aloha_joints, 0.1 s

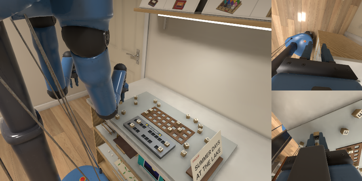R joints -43 16 91 0 -107 -36, 411 90 911, 0 1 -100, 98 -20 0, 19. L joints 55 -7 121 0 -113 -145, 249 459 919, 0 0 -100, 100 0 0, 34. Torso joints 752. Base. Camera -104 -613 1502, 59 63 -51, 75 -66 4
[0.967, -0.128, 2.105, 0.005, -1.979, -2.533, 0.36, -0.743, 0.276, 1.594, 0.004, -1.863, -0.626, 0.20, 0.752, 0.000, 0.000, 0.000]

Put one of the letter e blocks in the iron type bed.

[0.966, -0.129, 2.107, 0.005, -1.980, -2.533, 0.36, -0.718, 0.238, 1.678, 0.003, -1.910, -0.469, 0.00, 0.751, 0.000, 0.000, 0.000]
